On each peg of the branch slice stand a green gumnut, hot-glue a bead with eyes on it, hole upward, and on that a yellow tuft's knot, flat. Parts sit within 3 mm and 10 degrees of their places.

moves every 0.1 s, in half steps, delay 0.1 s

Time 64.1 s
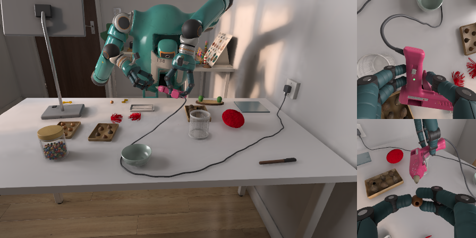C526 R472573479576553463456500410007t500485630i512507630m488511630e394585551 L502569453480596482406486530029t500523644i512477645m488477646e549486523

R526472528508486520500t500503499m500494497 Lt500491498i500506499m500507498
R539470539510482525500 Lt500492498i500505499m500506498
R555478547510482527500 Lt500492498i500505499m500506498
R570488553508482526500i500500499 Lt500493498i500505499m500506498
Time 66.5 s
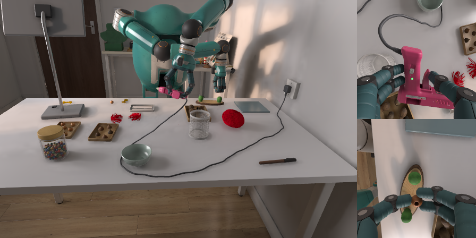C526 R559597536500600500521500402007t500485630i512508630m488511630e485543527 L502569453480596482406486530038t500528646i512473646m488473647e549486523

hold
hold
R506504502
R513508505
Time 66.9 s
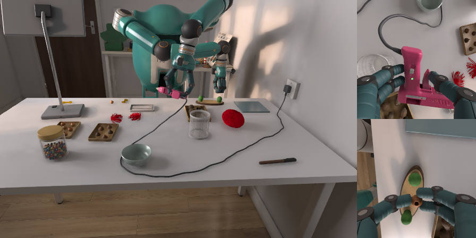C526 R559597535500600500521500402007t500485630i512508630m488511630e485543527 L502569453480596482406486530038t500528646i512473646m488473647e549486523

R516516508
R518522509
R515522505
R508516503
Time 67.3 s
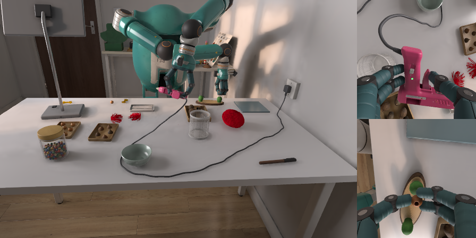C526 R563601537500600500521500402007t500485630i512508630m488511630e488543530 L502569453480596482406486530038t500528646i512473646m488473647e549486523

R504508501
hold
R500500500
hold
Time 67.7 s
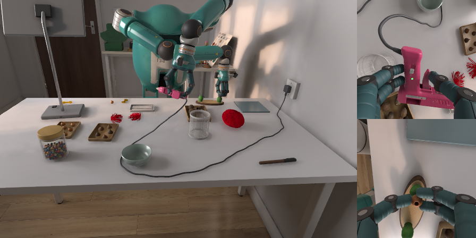C526 R563602537500600500521500402007t500485630i512508630m488511630e489543532 L502569453480596482406486530038t500528646i512473646m488473647e549486523

hold
R500504500
R500506500
R499506502
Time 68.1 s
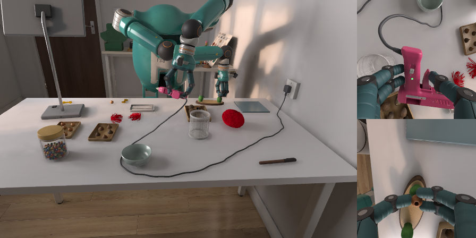C526 R563603537500600500521500402007t500485630i512508630m488511630e489544532 L502569453480596482406486530038t500528646i512473646m488473647e549486523

R500506500
R500506500
hold
R500504500
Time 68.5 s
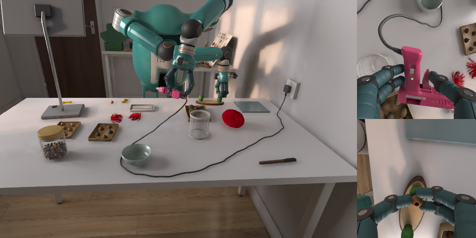C526 R563604537500600500521500402007t500485630i512508630m488511630e489544532 L502569453480596482406486530038t500528646i512473646m488473647e549486523

hold
R500504500
hold
hold
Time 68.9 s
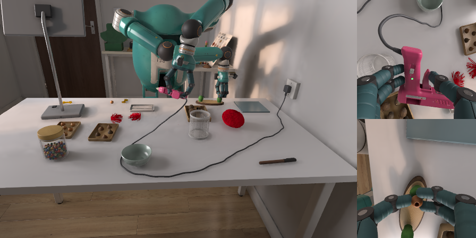C526 R563604537500600500521500402007t500485630i512508630m488511630e489544532 L502569453480596482406486530038t500528646i512473646m488473647e549486523

R500504500
hold
hold
hold
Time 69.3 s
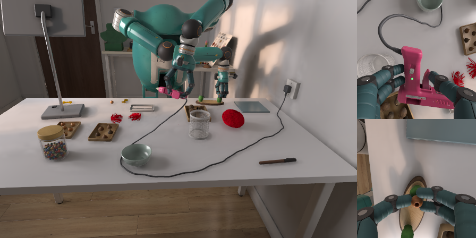C526 R563604537500600500521500402007t500485630i512508630m488511629e489544532 L502569453480596482406486530038t500528646i512473646m488473647e549486523

R500504500
hold
Rm500496499
hold
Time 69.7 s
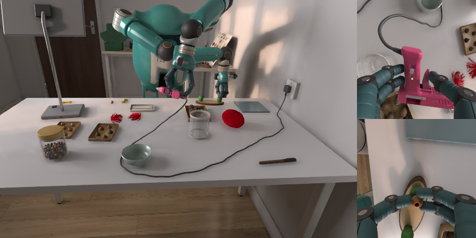C526 R563604537500600500521500402007t500485630i512508630m488511629e489544532 L502569453480596482406486530038t500528646i512473646m488473647e549486523

hold
hold
hold
hold
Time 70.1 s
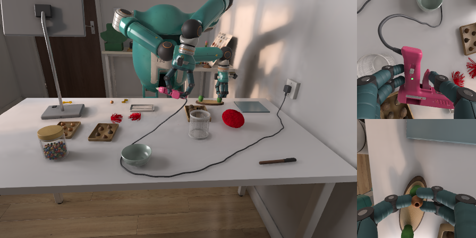C526 R563604537500600500521500402007t500485630i512508630m488511630e489544532 L502569453480596482406486530038t500528646i512473646m488473647e549486523

hold
hold
hold
hold
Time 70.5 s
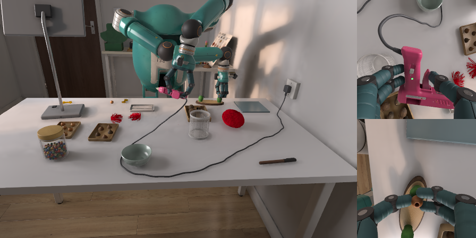C526 R563604537500600500521500402007t500485630i512508630m488511630e489544532 L502569453480596482406486530038t500528646i512473646m488473647e549486523

hold
hold
hold
hold
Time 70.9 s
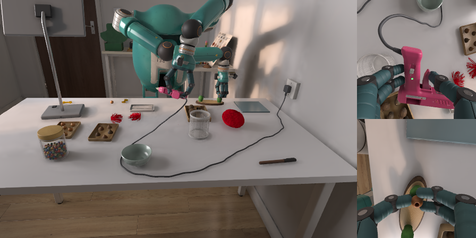C526 R563604537500600500521500402007t500485630i512508630m488511630e489544532 L502569453480596482406486530038t500528646i512473646m488473647e549486523

hold
Li500505499
hold
hold
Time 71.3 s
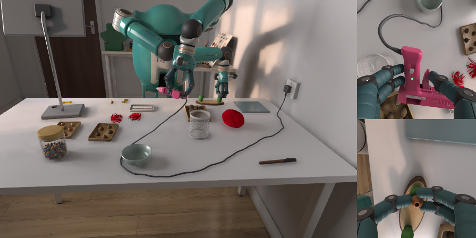C526 R563604537500600500521500402007t500485630i512508630m488511630e489544532 L502569453480596482406486530038t500528646i512473646m488473647e549486523

hold
hold
hold
hold
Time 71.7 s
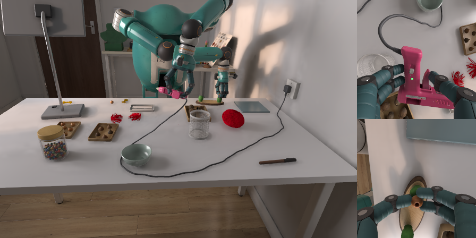C526 R563604537500600500521500402007t500485630i512508630m488511630e489544532 L502569453480596482406486530038t500528646i512473646m488473647e549486523

hold
hold
hold
hold
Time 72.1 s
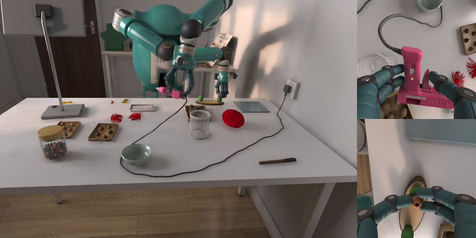C526 R563604537500600500521500402007t500485630i512508630m488511630e489544532 L502569453480596482406486530038t500528646i512473646m488473647e549486523

R501506498
hold
R500504500
hold
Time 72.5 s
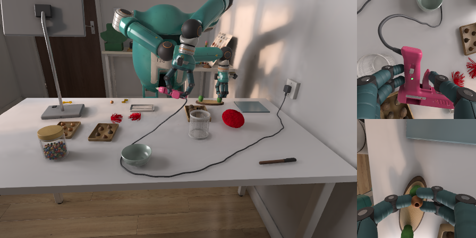C526 R563604537500600500521500402007t500485629i512508630m488511629e489544532 L502569453480596482406486530038t500528646i512473646m488473647e549486523

hold
R500498500
R501494498
R501492498
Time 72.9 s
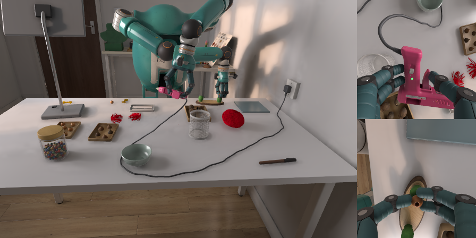C526 R563604537500600500521500402007t500485630i512508630m488512630e489544532 L502570453480596482406486530038t500528646i512473646m488473647e549486523

R500490500
hold
hold
R498500499
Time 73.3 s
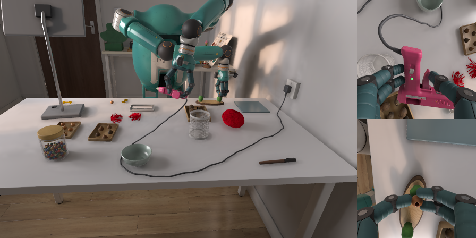C526 R563602537500600500521500402007t500485630i512508630m488512630e489544532 L502569453480596482406486530038t500528646i512473646m488473647e549486523

hold
R500500500
hold
hold
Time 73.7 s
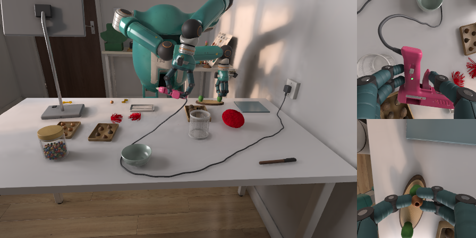C526 R563602537500600500521500402007t500485630i512508630m488512630e488544532 L502569453480596482406486530038t500528646i512473646m488473647e549486523

R500504500
R500508500
R500510500
R500508500
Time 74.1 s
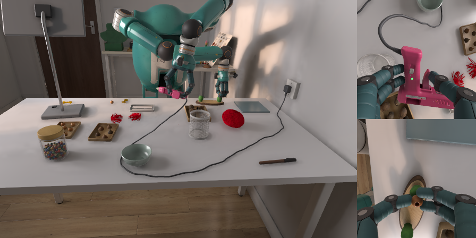C526 R563603537500600500521500402007t500485630i512508630m488512630e489544532 L502569453480596482406486530038t500528646i512473646m488473647e549486523

hold
hold
Rt500503498m500497499
R500500500t500501500m500499500
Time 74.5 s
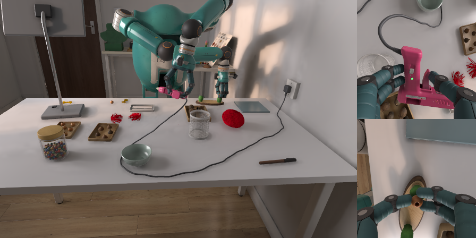C526 R563604537500600500521500402007t500485630i512508630m488512630e489544532 L502569453480596482406486530038t500528646i512473646m488473647e549486523

Rt500499500i500501500m500501500
Rt500498500i500502500m500502500
Rt500496500i500504500m500503500
Rt500495500i500505500m500504500
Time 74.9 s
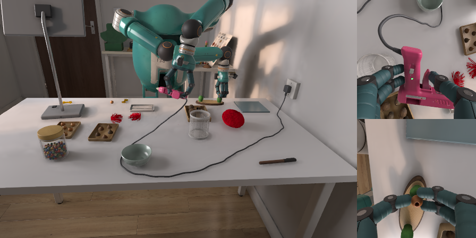C526 R563604537500600500521500402010t500483630i512509631m488513630e489544532 L502569453480596482406486530038t500528646i512473646m488473647e549486523

Ri500509500m500505500
Rt500500499i500506500m500503500
Rm500501500
hold
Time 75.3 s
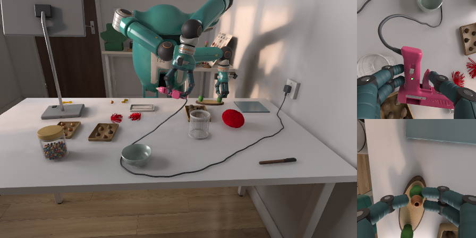C526 R563604537500600500521500402019t500480629i512517631m488518630e488544532 L502569453480596482406486530038t500528646i512473646m488473647e549486523

Rt500501500
R500494500
R500486500
R496478499
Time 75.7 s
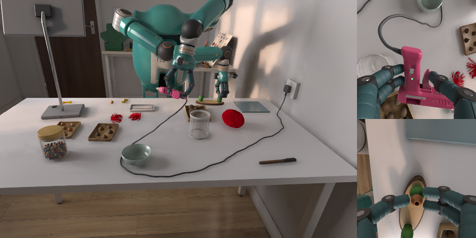C526 R563603537500600500521500402018t500481629i512517631m488517630e488544532 L502569453480596482406486530038t500528646i512473646m488473647e549486523

R492472499
R488468498e493482478
R486470497e492476474
R488476498e492482480
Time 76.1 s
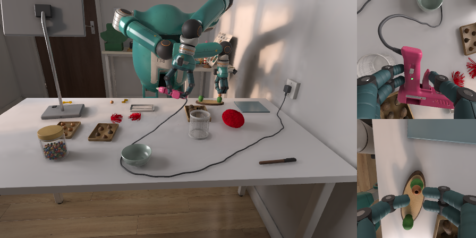C526 R561596537500600500521500402018t500481629i512517631m488517630e487540527 L502569453480596482406486530038t500528646i512473646m488473647e549486523

R490486499e496492488
R496492499e499496496
Re501500498
R500500500
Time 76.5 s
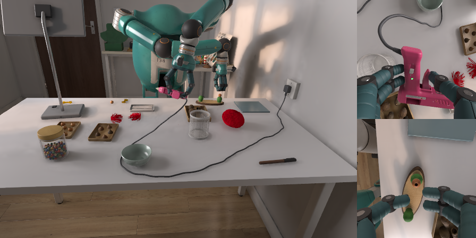C526 R560594536500600500521500402018t500481629i512517631m488517630e486539526 L502569453480596482406486530038t500528646i512473646m488473647e549486523

hold
Rt500496500i500505500m500504500
R503498492500508500500t500488500i500513500m500513500
R507496481499516496500t500485502i500515502m500515502
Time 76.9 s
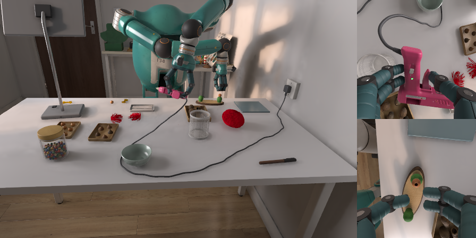C526 R560594536500600500520500402022t500480629i512519631m488519630e486540526 L502569453480596482406486530038t500528646i512473646m488473647e549486523

R510494472500526494500t500488501i500512501
R513494464501532492500
R510494461500536489500m500503500
R505494462500536489500i500501500 Lt500491498i500504500m500507498
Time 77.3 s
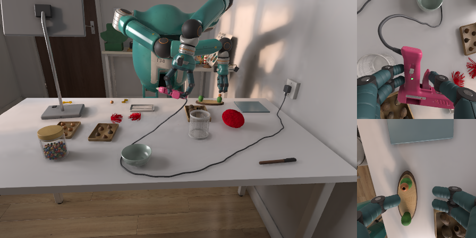C526 R562593530505600500500500400049t500466630i512532632m488532632e485539525 L502569453480596482406486530038t500528646i512473646m488473647e549486523

R500494464499536491500
R496494463497536490500
R489496464497536490500
R483496464497536490500
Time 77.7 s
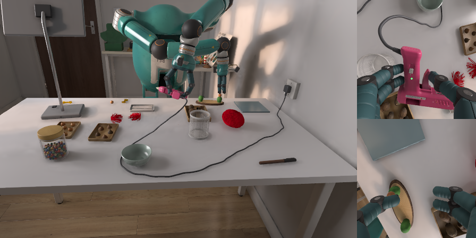C526 R562591521512599496472500404050t500466630i512533632m488533632e482541522 L502569453480596482406486530039t500528646i512472647m488473647e549486523

R477496464496536492500
R472496467496538492500
R465496466496538492500e462512476
R458496468496536494500
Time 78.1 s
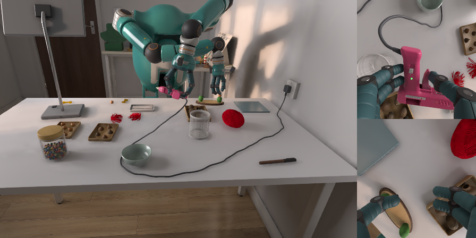C526 R557590513516598490446500416050t500466630i512533632m488533632e475545517 L502569453480596482406486530039t500528646i512472647m488473647e549486523

R451498470496536494500
R445500470496536494500
R436498471495536496500
R430498471494536498500
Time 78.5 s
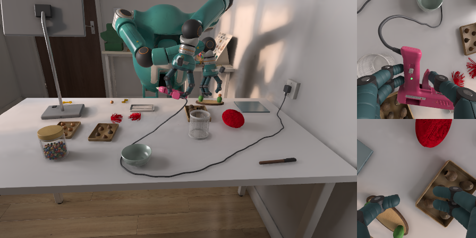C526 R545590506516597482425500434050t500466630i512533632m488533632e465549513 L502569453480596482406486530039t500528646i512472647m488473647e549486523

R421500472494538498500e438522484
R411500475495538496500e430524483
R404500478496534499500e424526488
R397502478496534499500e421526495
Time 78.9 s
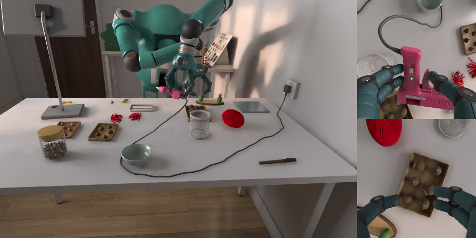C526 R524590500512596473408500460050t500466630i512533632m488533632e446556509 L502570453480596482406486530039t500528646i512472647m488472647e550486523

R394502481496532499500e418524498
R393504485497530501500e416522502
R394504488499526502500e417518506
R396502488500524500500
